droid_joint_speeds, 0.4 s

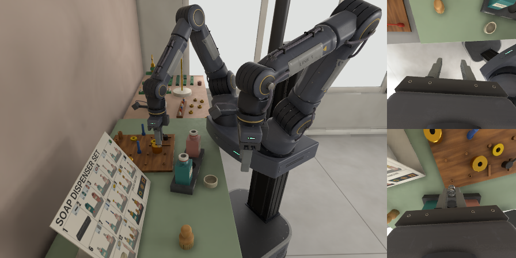R joints -27 35 -17 105 -14 46 64, 445 -126 142, 1 0 -100, -67 -75 0, 18. L joints -3 4 -5 105 -21 71 -35, 382 293 281, 0 0 -100, -63 -78 0, 46. Torso joints 519. Base. Camera 768 644 672, -47 -73 -50, -84 54 0

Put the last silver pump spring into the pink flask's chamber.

[-0.46, -0.60, -0.02, 0.51, -0.10, 0.21, 0.41, 0.92, 0.00, 0.00, 0.00, 0.00, 0.00, 0.00, 0.00, 0.58, 0.000, 0.000, 0.000, 0.000]
